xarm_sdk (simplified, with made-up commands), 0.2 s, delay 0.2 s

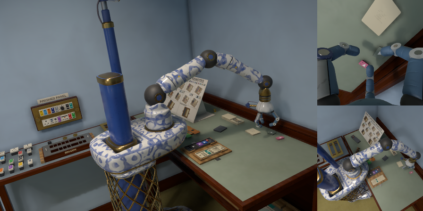R 587 -250 63, -1 0 -100, 100 -4 -1, 47, tips 0 -32 133, 27 16 132, -27 15 132. Base. Camera -596 -1138 760, 48 81 -34, 83 -54 -13
arm.set_servo_cartesian([587.0, -249.5, 63.1, -179.4, 0.1, 87.8])
arm.set_gripper_position(280)
arm.move_thumb(0.0, -31.6, 132.6)
arm.move_index(27.0, 15.9, 132.4)
arm.move_middle(-27.1, 15.4, 132.4)
base.move(0.0, 0.0, 0.0)

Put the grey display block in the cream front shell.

arm.set_servo_cartesian([631.0, -258.9, 54.5, -180.2, 0.2, 88.3])
arm.set_gripper_position(279)
arm.move_thumb(0.0, -31.6, 132.7)
arm.move_index(27.1, 16.0, 132.3)
arm.move_middle(-27.2, 15.4, 132.3)
